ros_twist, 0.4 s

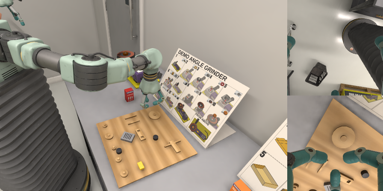R 213 -680 88, 0 0 -100, -69 -72 0, 30, tips 0 -23 133, 20 11 133, -20 12 133. L 392 226 338, 0 0 -100, 0 -100 0, 142, tips 0 82 147, 71 -41 147, -71 -41 147. Base. Camera -439 -868 663, 75 25 -61, 31 -95 0

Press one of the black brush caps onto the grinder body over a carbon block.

right_twist: {linear: {x: -0.194, y: -0.106, z: -0.058}, angular: {x: 0.00, y: 0.00, z: 0.00}}
right_gripper: {position: 0.030}
right_thumb: {thumb_x: 0.000, thumb_y: 0.000, thumb_z: 0.000}
right_index: {index_x: 0.000, index_y: 0.000, index_z: 0.000}
right_middle: {middle_x: 0.000, middle_y: 0.000, middle_z: 0.000}
left_twist: {linear: {x: 0.000, y: 0.000, z: 0.000}, angular: {x: 0.00, y: 0.00, z: 0.00}}
left_gripper: {position: 0.142}
left_thumb: {thumb_x: 0.000, thumb_y: 0.000, thumb_z: 0.000}
left_index: {index_x: 0.000, index_y: 0.000, index_z: 0.000}
left_middle: {middle_x: 0.000, middle_y: 0.000, middle_z: 0.000}
cmd_vel: {linear: {x: 0.000, y: 0.000}, angular: {z: 0.000}}
